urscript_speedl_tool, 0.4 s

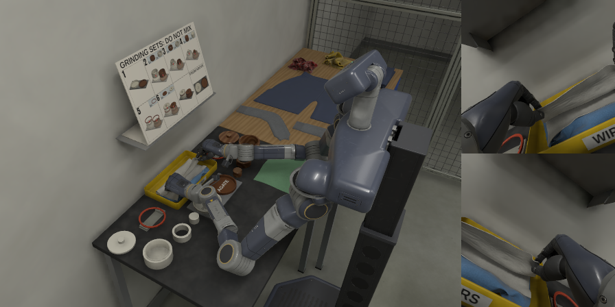R -136 1095 1331, -60 78 20, -68 -62 39, 0, tips 14 40 125, 17 52 126, 6 45 63, -10 43 56, -22 42 51. L -234 1096 1145, -45 77 46, 68 63 -38, 0, tips 13 -40 125, 17 -52 126, 7 -45 63, -10 -43 56, -22 -42 51. Base. Camera 1170, 0 63 78, 100 -1 0

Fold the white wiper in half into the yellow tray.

speedl(in_tool([0.000, -0.024, -0.004, 0.07, 0.00, 0.01]), a=5) # right
rq_move(255) # right
set_thumb([0.000, 0.000, 0.000]) # right
set_index([0.000, 0.000, 0.000]) # right
set_middle([0.000, 0.000, 0.000]) # right
set_ring([0.000, 0.000, 0.000]) # right
set_little([0.000, 0.000, 0.000]) # right
speedl(in_tool([0.000, 0.024, -0.004, -0.08, 0.00, -0.02]), a=5) # left
rq_move(255) # left
set_thumb([0.000, 0.000, 0.000]) # left
set_index([0.000, 0.000, 0.000]) # left
set_middle([0.000, 0.000, 0.000]) # left
set_ring([0.000, 0.000, 0.000]) # left
set_little([0.000, 0.000, 0.000]) # left
set_base([0.000, 0.000, 0.000])
